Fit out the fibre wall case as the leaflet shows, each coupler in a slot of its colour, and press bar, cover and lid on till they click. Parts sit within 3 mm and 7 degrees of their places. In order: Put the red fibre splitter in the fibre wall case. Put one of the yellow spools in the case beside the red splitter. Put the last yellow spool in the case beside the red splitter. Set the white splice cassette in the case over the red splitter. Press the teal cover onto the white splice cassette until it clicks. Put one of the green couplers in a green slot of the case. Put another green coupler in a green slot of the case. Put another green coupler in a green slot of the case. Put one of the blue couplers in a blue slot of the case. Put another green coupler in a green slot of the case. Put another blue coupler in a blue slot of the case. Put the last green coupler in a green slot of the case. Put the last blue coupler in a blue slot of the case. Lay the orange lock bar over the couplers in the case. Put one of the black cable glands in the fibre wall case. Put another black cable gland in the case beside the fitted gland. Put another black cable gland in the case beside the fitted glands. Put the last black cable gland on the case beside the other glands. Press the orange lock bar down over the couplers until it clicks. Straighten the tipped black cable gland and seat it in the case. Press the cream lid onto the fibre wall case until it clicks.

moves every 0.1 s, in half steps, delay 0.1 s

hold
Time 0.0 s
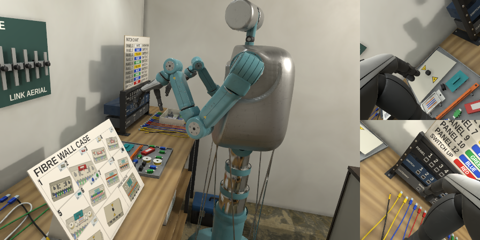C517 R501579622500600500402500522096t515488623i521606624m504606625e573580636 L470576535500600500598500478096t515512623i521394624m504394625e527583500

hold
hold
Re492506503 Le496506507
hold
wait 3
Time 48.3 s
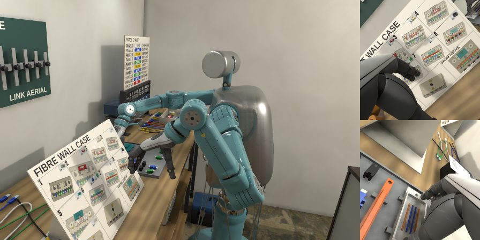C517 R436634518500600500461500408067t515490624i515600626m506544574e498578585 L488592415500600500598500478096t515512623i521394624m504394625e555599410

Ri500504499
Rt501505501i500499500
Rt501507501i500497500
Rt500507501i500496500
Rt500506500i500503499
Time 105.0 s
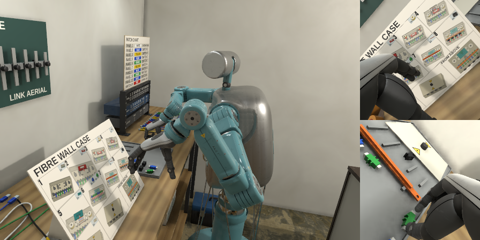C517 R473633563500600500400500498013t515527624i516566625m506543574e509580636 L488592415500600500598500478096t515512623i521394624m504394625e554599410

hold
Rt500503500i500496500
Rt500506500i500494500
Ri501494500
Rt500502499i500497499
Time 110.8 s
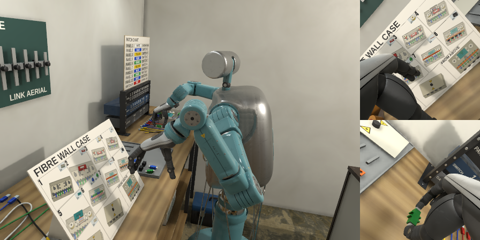C517 R481617598500600499402500522021t515522624i516572626m507544563e534572661 L488592415500600500598500478096t515512623i521394624m504394625e554599410

R527502609
R527500609
R527500609
R528500607
R529500608500498500500
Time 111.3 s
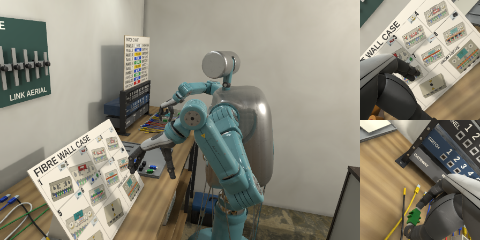C517 R488617624500600500402500522021t515522624i516572626m507544563e560571671 L488592415500600500598500478096t515512623i521394624m504394625e554599410

R529500608
R528500610
R527500609
R527500609t502512497m500501500
R527500609
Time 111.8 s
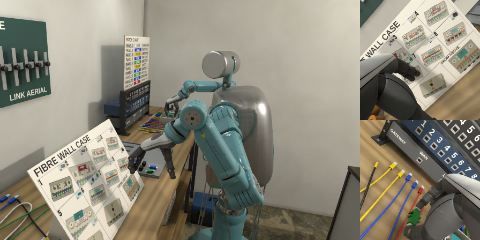C517 R495617652500600499402500521021t515522624i516572626m507544563e587569671 L488592415500600500598500478096t515512623i521394624m504394625e554599410

R528500610502498501500e547500488
R529500608e535504489
R528500607
R526502606
R526508597
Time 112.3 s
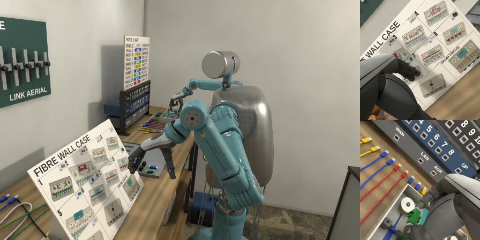C517 R502617681499600499402499520022t516522624i516572626m506545563e597568668 L488592415500600500598500478096t515512623i521394624m504394625e554599410

R522520584
R516532560500498500500
R509540534
R504534513
R501518503
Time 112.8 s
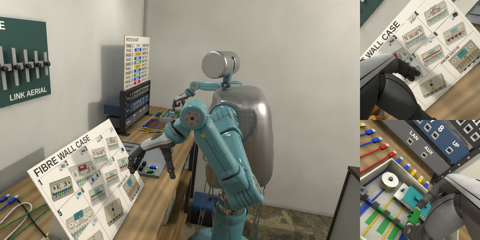C517 R506625697499600499402500519022t516522624i516572626m506545563e597569668 L488592415500600500598500478096t515512623i521394624m504394625e554599410

hold
hold
hold
R500512500502500501500
R503524499502498501500
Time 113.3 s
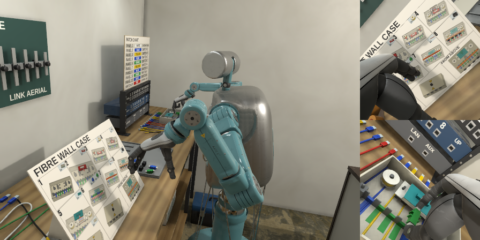C517 R506626697499600500402499519022t516522624i516572626m506545563e597569668 L488592415500600500598500478096t515512623i521394624m504394625e554599410

R503530499
R500530500502498501500
R498528499
R500522500
R500512500
